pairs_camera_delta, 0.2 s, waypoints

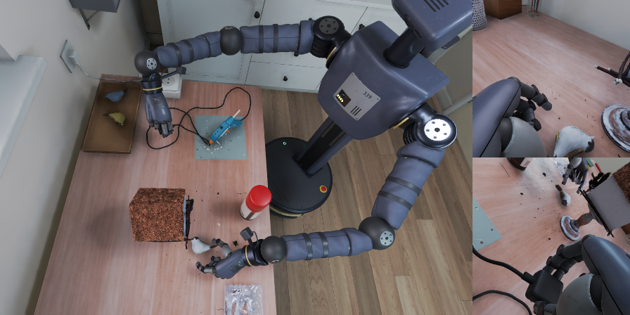R -256 -107 881, -22 48 85, 41 84 -36, 31, tips 16 23 124, 24 69 125, 6 69 125, -10 42 56, -22 42 51. L -92 305 791, -68 -10 73, 55 -72 41, 47, tips 15 -5 125, 15 -89 125, 6 -44 74, -10 -40 66, -21 -39 59. Camera 908, 13 -42 -90

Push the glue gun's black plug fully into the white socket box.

R: position x=-18 y=-44 z=+18 rotation rx=+0.3 ry=+3.3 rz=+4.1 grip=-15 thumb thumb_x=+5 thumb_y=+42 thumb_z=-19 index index_x=-3 index_y=-23 index_z=-8 middle middle_x=-1 middle_y=-21 middle_z=-9 ring ring_x=+0 ring_y=+0 ring_z=+0 little little_x=+0 little_y=+0 little_z=+0 | L: position x=+0 y=+0 z=+0 thumb thumb_x=+0 thumb_y=+0 thumb_z=+0 index index_x=+0 index_y=+0 index_z=+0 middle middle_x=+0 middle_y=+0 middle_z=-1 ring ring_x=+0 ring_y=+0 ring_z=+0 little little_x=+0 little_y=+0 little_z=+0
